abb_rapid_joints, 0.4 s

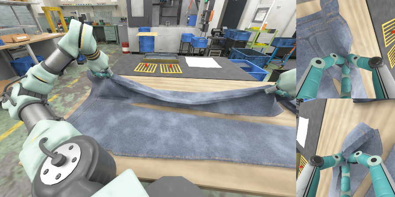R joints 100 0 -82 48 -125 71 5, 753 74 148, 64 33 -70, -62 -32 -72, 4, tips 0 -10 144, 8 5 142, -9 5 143. L joints 103 108 -61 120 -160 139 -1, 258 646 158, 36 46 -81, 50 64 59, 3, tips 0 12 144, 7 -5 143, -8 -4 142. Torso joints 176. Base. Head 52 36. Camera 79 72 408, 50 64 -58, 78 -62 0
T_ROB_R: MoveAbsJ [100.4,0.5,-81.8,48.4,-125.2,71.1,4.8], vmax, fine, tool0;
T_ROB_R: g_MoveTo 3.9;
T_ROB_R: Set_thumb [0.0,-9.6,144.0];
T_ROB_R: Set_index [8.5,5.0,142.1];
T_ROB_R: Set_middle [-8.9,5.5,142.8];
T_ROB_L: MoveAbsJ [102.9,107.6,-61.4,119.8,-159.7,139.3,-1.0], vmax, fine, tool0;
T_ROB_L: g_MoveTo 3.4;
T_ROB_L: Set_thumb [0.0,11.6,144.5];
T_ROB_L: Set_index [6.9,-4.5,142.5];
T_ROB_L: Set_middle [-8.2,-4.3,142.5];
Set_torso [176.4];
Set_base [0.0,0.0,0.0];
Set_head [51.7,35.6];

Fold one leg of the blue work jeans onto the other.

T_ROB_R: MoveAbsJ [100.7,0.9,-81.5,48.3,-124.9,71.2,4.3], vmax, fine, tool0;
T_ROB_R: g_MoveTo 10.6;
T_ROB_R: Set_thumb [0.0,9.7,131.7];
T_ROB_R: Set_index [-13.2,-7.7,126.1];
T_ROB_R: Set_middle [13.2,-7.1,126.2];
T_ROB_L: MoveAbsJ [100.3,111.8,-57.3,126.8,-155.3,135.6,3.6], vmax, fine, tool0;
T_ROB_L: g_MoveTo 11.5;
T_ROB_L: Set_thumb [0.0,-8.0,132.3];
T_ROB_L: Set_index [-14.3,8.2,125.4];
T_ROB_L: Set_middle [14.0,7.7,125.5];
Set_base [-0.1,0.0,0.0];
Set_head [51.6,35.6];
